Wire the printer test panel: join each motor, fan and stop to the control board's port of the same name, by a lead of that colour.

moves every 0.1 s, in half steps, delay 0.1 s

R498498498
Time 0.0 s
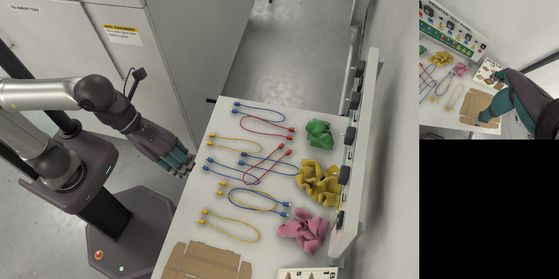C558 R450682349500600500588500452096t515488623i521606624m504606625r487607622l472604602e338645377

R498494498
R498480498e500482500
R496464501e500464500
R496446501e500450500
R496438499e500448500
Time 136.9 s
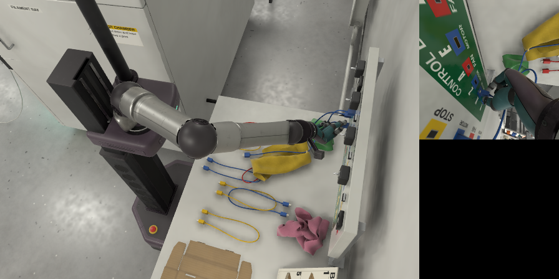C558 R577767413589500546500600500001t515535625i516560626m506543574r490540566l478539559e465687362

Rt501512496i502487496m500500498r500501498l501500499
Rt502521492i504479492m500500497r500500497l501500497
Rt502524491i504476490m500500497r500500497
R498498500m500500497r500500497l501500497
Rt502522491m500500497r500500497
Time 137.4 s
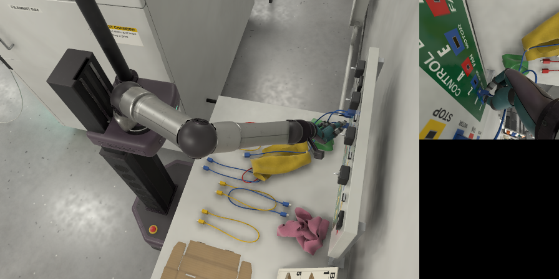C558 R577767413589500546500600500000t516538624i519559626m506544570r490540562l479539556e465687362

Rm500500497r500500497l501501498
Ri501476489m500500497r500500497l500500498
hold
Rm500500497r500501498l500500498
hold
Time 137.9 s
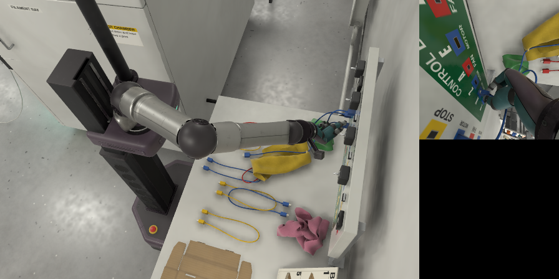C558 R577767413589500546500600500000t515538624i516559626m506544566r491540558l479539553e465687362

Rm500500497r499501498
R498498500m500501498r499501498l500501499
R502496498502500502500
R504494494502500508500
R506494494503500512500m500501499r500502499l500501499
R506494494503500514500
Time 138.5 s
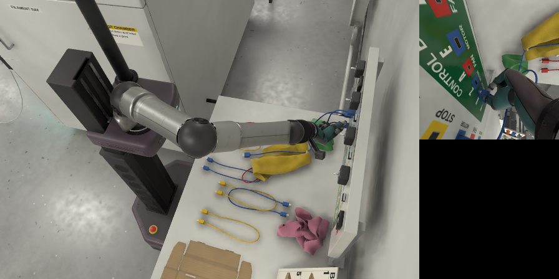C558 R577767413589503546496600501000t514538624i516559626m506545563r490542556l478541551e465686363

R510494492503500512500
R512494493
R514496495500502498500
R514496495497502488500
R514496495495502482500
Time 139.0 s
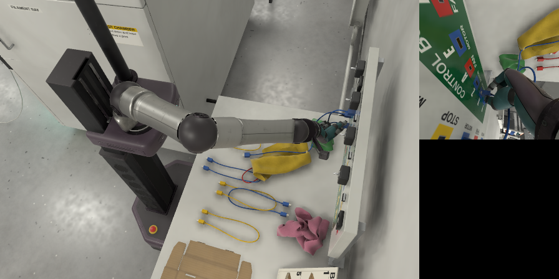C558 R578767413588505547494600502000t512539623i515560626m506546563r490543556l478541551e466685364

R512496493495502482500
R512494491498502492500
R512492491500502502500
R512492493502502506500
R510494494
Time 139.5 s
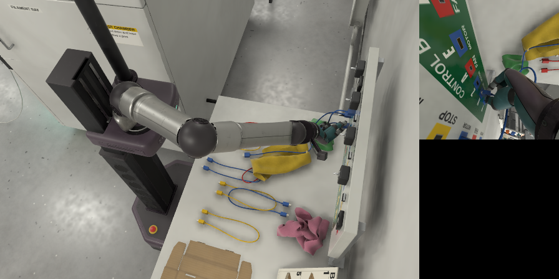C558 R578767413588503547496600501000t512540623i515560626m506546563r490543556l478541551e466687363

R504496496498502496500
R500498498496502492500
R500498498
hold
hold
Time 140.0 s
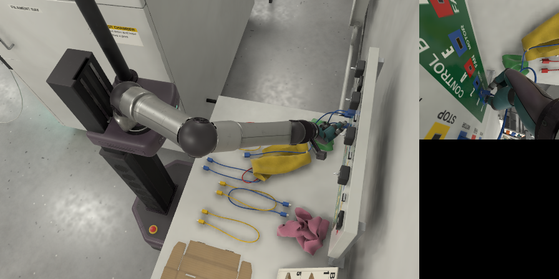C558 R578767413589502546498600501000t513539624i515560626m506546563r490543556l478541551e466687362

R508494494500500500500
R514492493502500504500
R516490493502502506500
R516492493502502506500
R516494493500502498500
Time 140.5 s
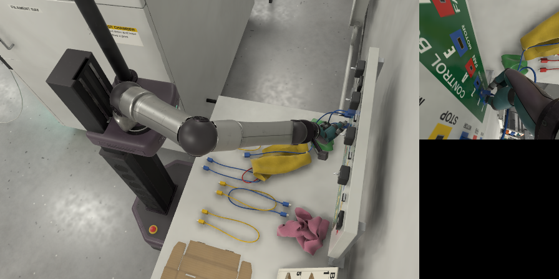C558 R578767412588505547494600502000t511540623i515560626m506546563r490543556l478541551e466686364

R516494493496502490500
R514494493496502492500
R512494495498502496500
R506496496
R500498498498502494500
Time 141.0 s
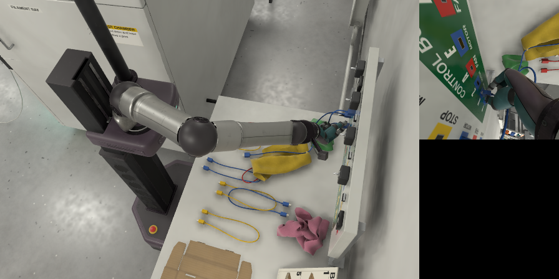C558 R578767412588503547496600501000t511540623i515560626m506546563r490543556l478541551e466687363

R498498498
hold
hold
hold
R498496498t505518493i504478491m500499501r500500501l500500501
R496496500t504506498i502489496m500501503r500500503l500500503
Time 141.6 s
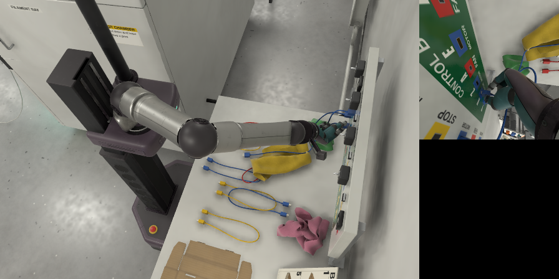C558 R578767413589501546499600500000t512539623i515560626m506545563r490543556l478541551e465687362

Rt503492500i500502499m500497507r500498507l501498507
R496498500t502487501i499507500m500498509r500498508l501499504
R490498502t501487501i499508500m500499507r500498506
R484500503t500492501m500501505l500500502
R484498503t500498500i500502500r500500502l500500502
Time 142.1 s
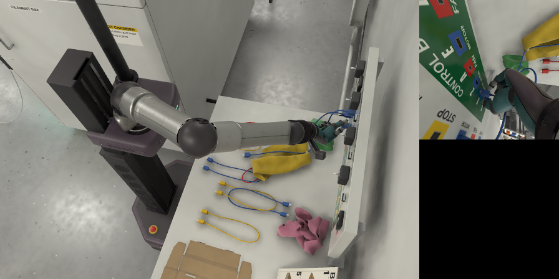C558 R577767413589501546499600500015t515526625i515567626m506544573r490540565l478540557e465686362

Rr500500501
Rl500500501
Ri500499500
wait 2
R502500500500500498500l501499501
R506502500
R506502498
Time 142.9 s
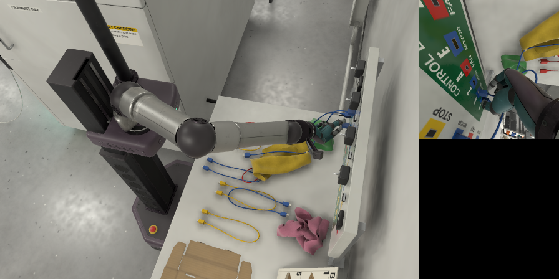C558 R576767413589501546499600500015t515526624i515567626m506544574r490540566l479539559e465687362

R504502500500500498500
hold
hold
hold
Rt500505500i500494500
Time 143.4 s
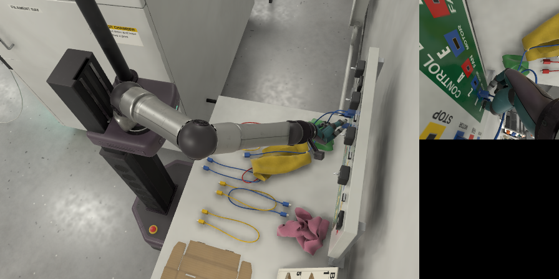C558 R577767413589500546500600500014t515526624i515567626m506544574r490540566l479539560e465688361

hold
Rt500505500i500494500
Rt500504500i501494500
Rt500504500i501494500
Rt500504500i501493500
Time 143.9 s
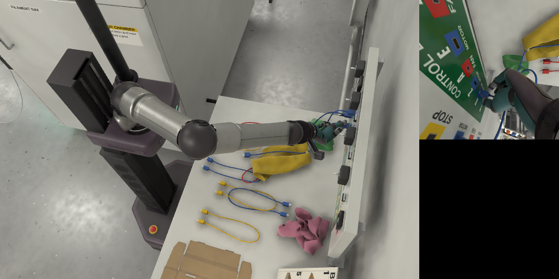C558 R577768413589500546500600500003t515533624i516559626m506544574r490540566l479539560e465688361

Rt500504500i500498499
Rt500505499i501492498
Rt501514495i503483494m500500497r500500498l500501498
Rt502522492i504475490r500500497l501500497
Rt503523490i505474488m500500497r500500497l501500497
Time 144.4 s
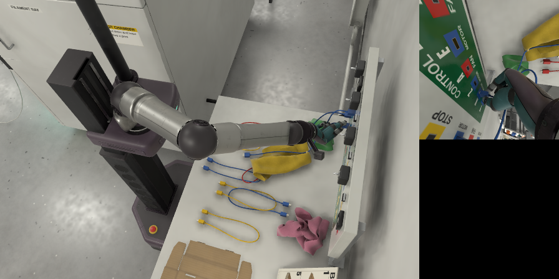C558 R577768413589500546500600500000t515535624i518556626m506544572r490540564l479539557e465688362

R498496498i504474488m500500497r500500497l501500497
Rt502523491m500500497r500500497
Rm500500497r500500497l500500498
Rm500500497r500500497l500500498
hold
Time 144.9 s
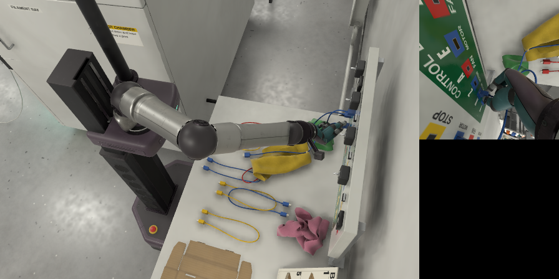C558 R577768413589500546500600500000t515535624i516556626m507544567r490540559l479539554e465688361

Rm500500497r500501497l500501498
hold
Rm500500497
Rm500501498r500501499l500501499
hold
hold
Rm500500499r499501499l500501499
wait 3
R502492496500500502500
R504490494502500506500
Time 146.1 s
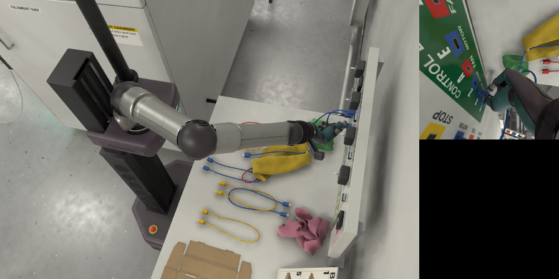C558 R577767413589500546500600500000t515535624i516556626m507545563r490542556l478542551e465687362

R504488494503502512500
R506490494505502514500
R510490494503502512500
R512492491
R514492493500500498500
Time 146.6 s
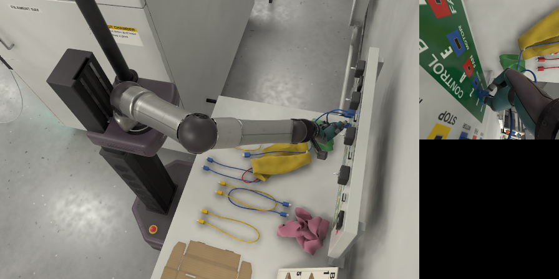C558 R577767413588507546491600503000t514536624i516557626m507545563r490542556l478542551e466684365

R514494495498500490500
R514494495495502484500
R512494495495502482500
R512492493496502490500
R512492491500502500500
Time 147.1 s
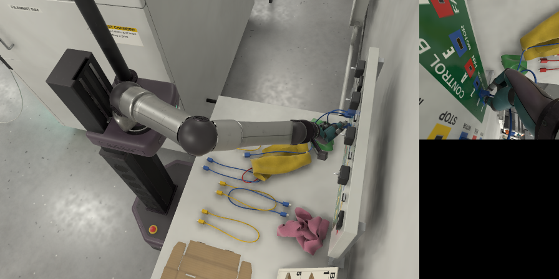C558 R578767412588502547497600501000t513537624i516558626m507545563r490542556l478542551e466687362

R512490493502502504500
hold
R506494496500502496500
R502496498498502492500
R500496498
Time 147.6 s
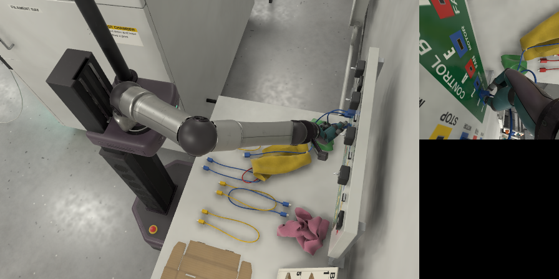C558 R578767412588503547496600502000t513537624i516557626m507545563r490542556l478542551e466687362

hold
R502496498
R502496498498502498500
hold
hold
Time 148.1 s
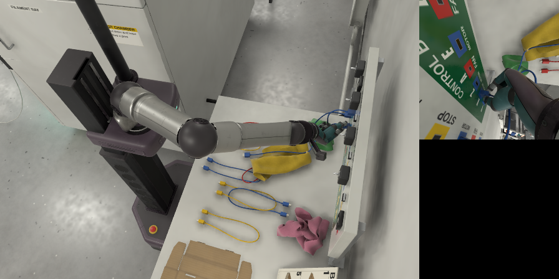C558 R578767412589502546498600500000t514537624i516557626m507545563r490542556l478542551e465687362

R498498500500500500500
hold
hold
hold
R498498500
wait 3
Rr500501500
Rt502518493i504477491m500500501r500500501l500499501
Rt502506497i502492496m500499505r500499504
Rt501493500i500507499m500498509r501497505l501497505
Rt500489501i498512499m500499506r500499505l501498505
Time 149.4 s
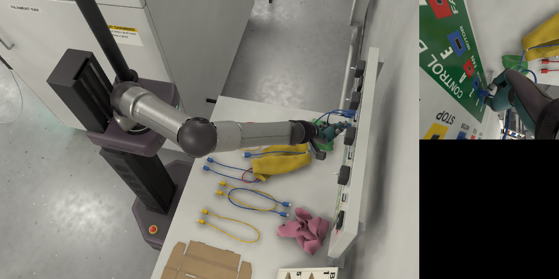C558 R578767413589502546498600500001t515535623i517559626m507544568r490541559l478540553e465686363

Rt500488501i498512499r500499504l501499505
Rt500493501i499507500m500500502r500500504l501500504
Rt500498500i500502500m500499503
Rm500500502r500500502l500500502
Ri500499500m500500502
Rr500500501
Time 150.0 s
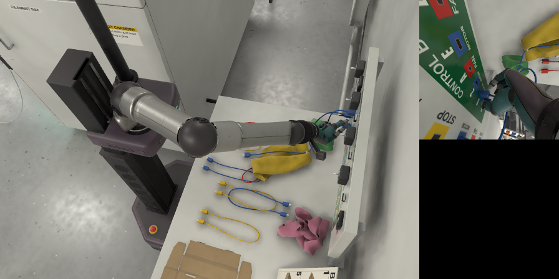C558 R578767412589502546498600500017t515524625i515570625m507543573r490540565l479539559e465686362

R492498490
R483496473500502498500
R468496455
R450500446
R434502445494498498500
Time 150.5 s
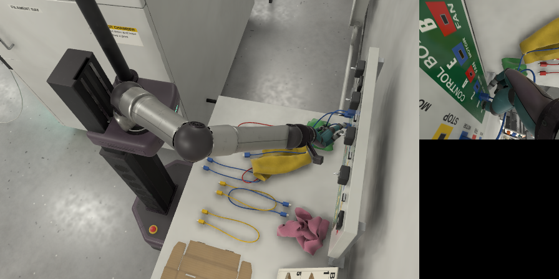C558 R573767406589501545499600500017t515524625i515569625m507543574r490540566l478539560e460687357

R424500451482494499500
R418498456464488498500
R412502458448486498500
R409510466438484497500
R411514474432484499500
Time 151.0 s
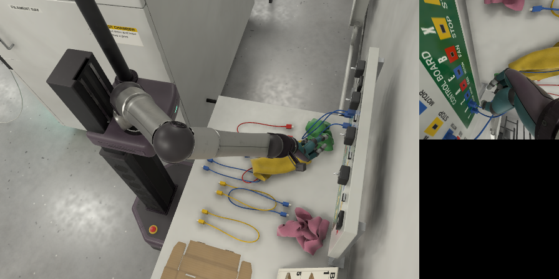C558 R555769396585513550501596473017t515524625i515569625m507543574r490540566l478539560e452673358

R417516486430484499500
R420518496430486501500
R422524505430488501500e564430681
R426530509430490501500
R429538513430490503500
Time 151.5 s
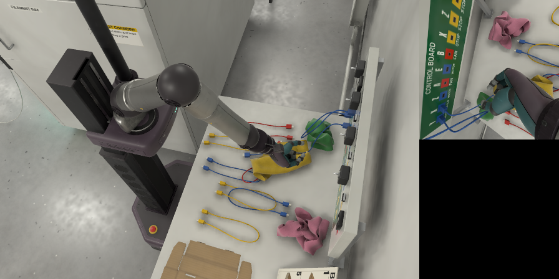C558 R538775395580539546506571430017t515524625i515569625m507543574r490540566l478539560e462655389

R431548515428488503500
R441560519428488505500
R453568524428486505500
R477572527434486507500
R501570528442486507500
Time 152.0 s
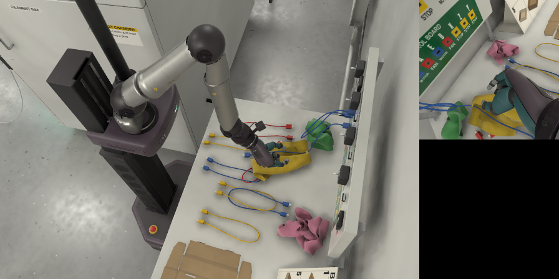C558 R526789399574562528513527405016t515524625i515569625m507543574r490540566l478539560e477665423

R523566525452488506500
R535560522462488504500
R531546513474492503500
R520526507484496501500
R508510502
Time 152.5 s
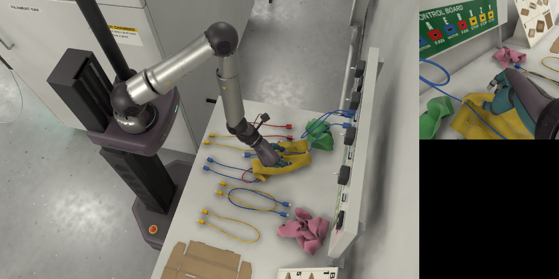C558 R532801402570570515521501402016t515524625i515569625m507543574r490540566l478539560e482681441

hold
hold
R498500500
hold
R498500500
R498502500
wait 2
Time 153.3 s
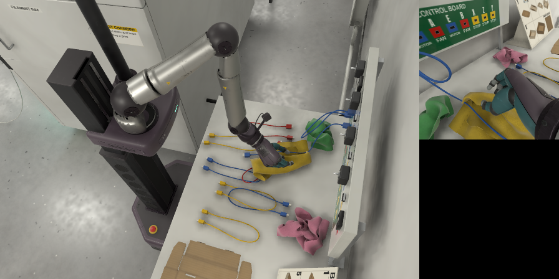C558 R532801403570570515520500402016t515524625i515569625m507543574r490540566l478539560e482683442

hold
R514506501500498500500t500493500i500507500e502510508
R530514501500498502500t500492500i500508500
R538518502
R534520500
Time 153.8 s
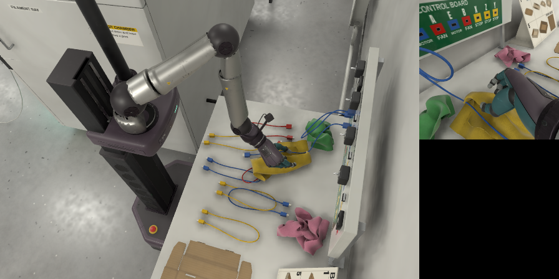C558 R536804403569571515521500402027t515517625i515576625m507543574r490540566l478539560e483685442

R520530499
R508540498
R500546498
R498544498
R498534498
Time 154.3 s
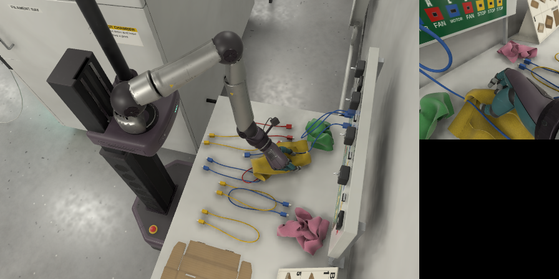C558 R539812403569571515521500402028t515517625i515577625m507543574r490540566l478539560e486693442

R498522500
R498510500
hold
hold
hold
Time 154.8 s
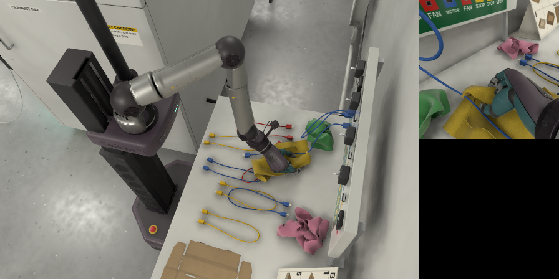C558 R539815403569571515521500402028t516517625i515577625m507543574r490540566l479539560e486696442

hold
Rt499503500i500498500
Rt499506500i500495500
hold
Rt499505500i500495500
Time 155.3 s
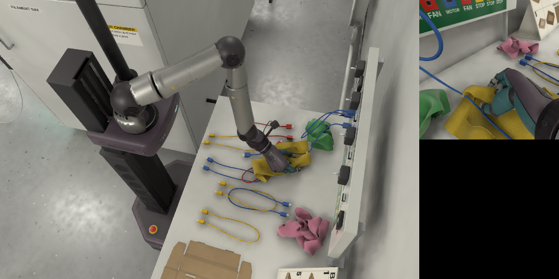C558 R539815403569571515521500402022t517521625i515573625m507543574r490540566l479539560e486696442

Rt499505500i500495500
Ri500495500
Rt498505500i499495500
Rt498506500i499495500
Rt498506500i500495500
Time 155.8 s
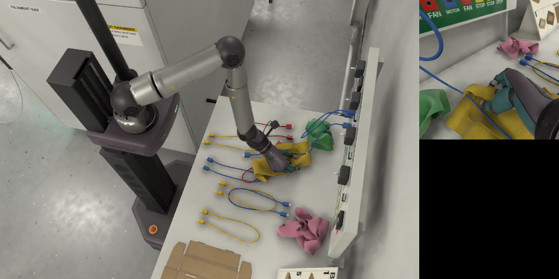C558 R539815403569571515521500402013t516527625i515567626m507543574r490540566l479539560e486696442

R498494494500502500500t499506500i501494500
R500488490500506500500t499506499i501494500
R505484476500516500500t499507499i501494500
R508488464500526500500t499506500i500494500
R510492454500534500500i500494500
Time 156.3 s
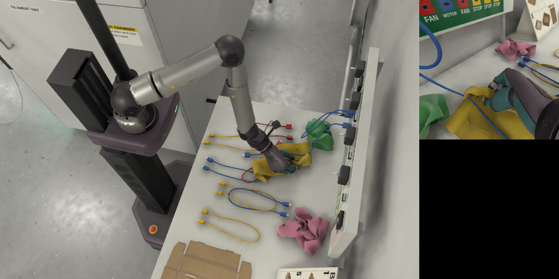C558 R540813400570571510513500401001t515535625i516559626m507543574r490540566l479539560e486694442

R512494450500538500500t500505500i501494500
R512496452500536500500t500506499i501493499e500510508
R510496458500534500500t500507499i501493498e502510500
R507498468500526500500t500508499i501493498e502508498
R505496476500518500500t501506498i501495498
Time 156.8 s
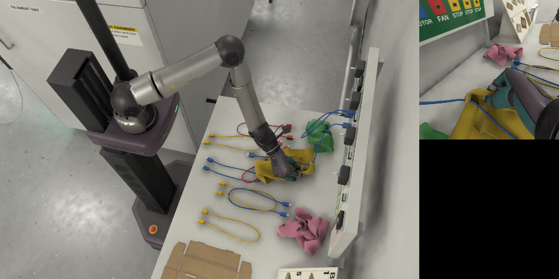C558 R543813389570571491487500401000t514538626i516555626m507543574r490540566l479539560e486696442

R503498486500510500500t502516494i503483494m500501498r500500498l500500498
Rt503526489i505473488m500500497r500500497l501500497
Rt504531485i506468484m500500497r500500497
Rm500500497r500500497l501501497
Rm500500497r500500497
Rm500500497r500500497l500500498
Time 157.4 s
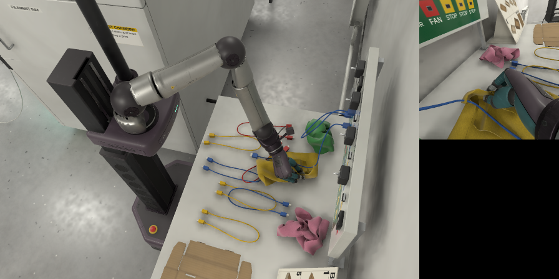C558 R543812388570571488484500401000t514538625i516553626m507544569r490540561l479540555e486696441

Rm500500497r500500497l500500498
Rm500500497l500500498
Rm500500497r500501497l500501498
R498498498m500500497l500501498
Rm500501498
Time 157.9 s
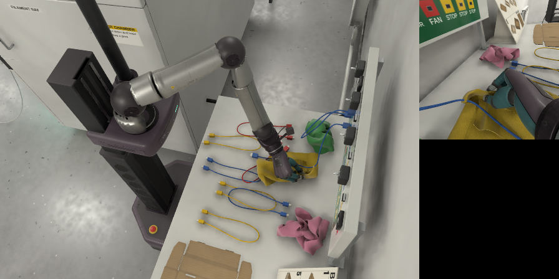C558 R544812388570571489484500401000t514538625i516553626m507544564r490541557l479541552e486696441

R498496496m500501498r499501499l500501499
Rm500501499
Rr500501499
Rr500502499
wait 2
R496500496500502500500
R494500490
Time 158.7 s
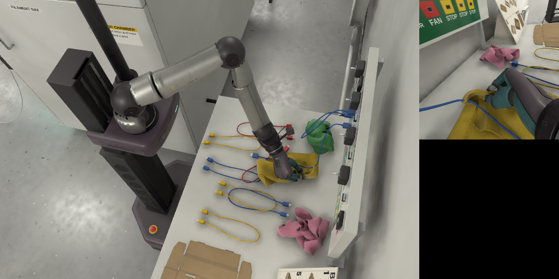C558 R544812388570571488484500401000t514538625i516553626m507545563r490543556l478542551e486696441

R495500488
R495498486500502500500
R495498488500504500500
R495498488
R495498488500504500500
